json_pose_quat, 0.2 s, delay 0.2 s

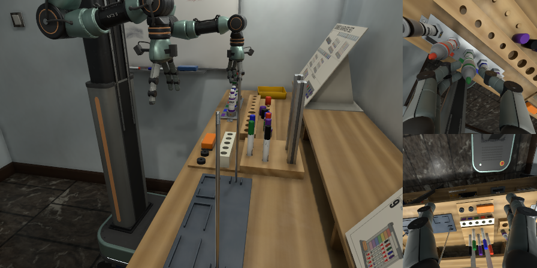R 243 -241 998, 0 0 -100, 0 100 0, 126, tips 0 -75 146, 12 74 147, -12 74 147. L 362 234 932, 0 0 -100, 62 -79 0, 30, tips 0 24 146, 12 -23 147, -12 -23 147. Base. Camera 582 -932 1201, -29 87 -41, 95 31 -2
{"right": {"position": [0.243, -0.241, 0.998], "rotation": [0.001, 0.000, -1.000, 0.001], "gripper": 0.126, "thumb": [0.000, -0.075, 0.146], "index": [0.012, 0.074, 0.147], "middle": [-0.012, 0.074, 0.147]}, "left": {"position": [0.362, 0.234, 0.932], "rotation": [0.001, 0.946, 0.325, 0.000], "gripper": 0.030, "thumb": [0.000, 0.024, 0.146], "index": [0.012, -0.023, 0.147], "middle": [-0.012, -0.023, 0.147]}, "base": [0.000, 0.000, 0.000]}

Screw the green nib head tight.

{"left": {"position": [0.363, 0.236, 0.932], "rotation": [0.001, 0.822, 0.569, -0.001], "middle": [-0.012, -0.022, 0.147]}}
